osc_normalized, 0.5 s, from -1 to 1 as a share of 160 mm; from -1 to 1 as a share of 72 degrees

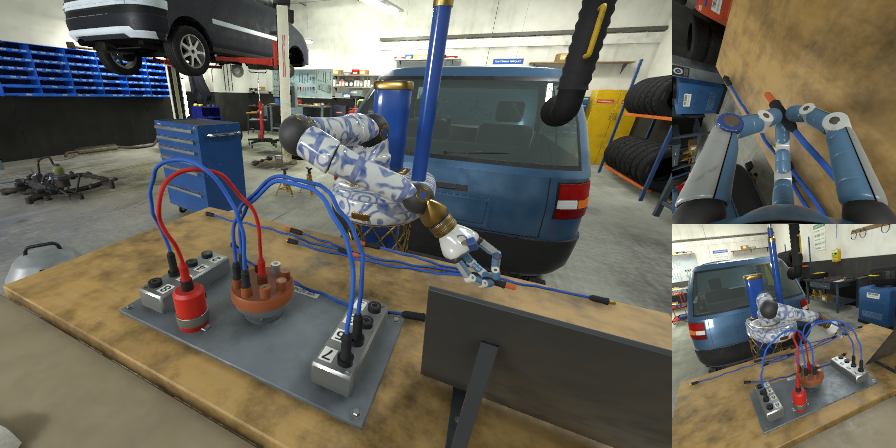R 346 407 48, 1 76 -65, 1 -65 -76, 8, tips 0 -11 144, 12 4 144, -12 4 145. Base. Camera 1044 318 432, -84 -37 -39, -42 91 3

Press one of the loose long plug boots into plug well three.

[0.346, -0.246, 0.215, -0.218, -0.207, 0.097, 1.00, 0.000, 0.000, 0.000, 0.000, 0.000, 0.000, 0.000, -0.001, -0.006, 0.000, 0.000, 0.000]
